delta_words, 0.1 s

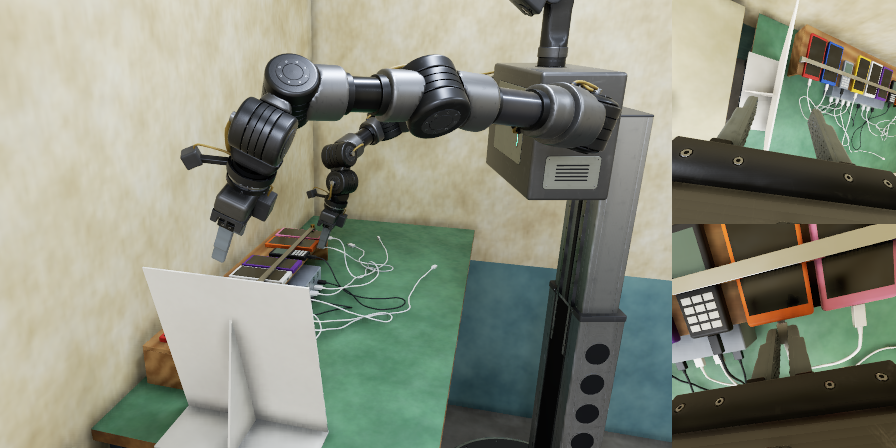R -43 618 1603, -29 95 8, 27 0 96, 11. L -167 307 813, -34 87 36, 27 -28 92, 60. Base. Camera 732, 0 33 94, 100 0 0

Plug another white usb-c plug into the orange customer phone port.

R left 10 away 3 tipleft 1 close 11 L left 3 down 1 away 1 tipaway 0 B500500500
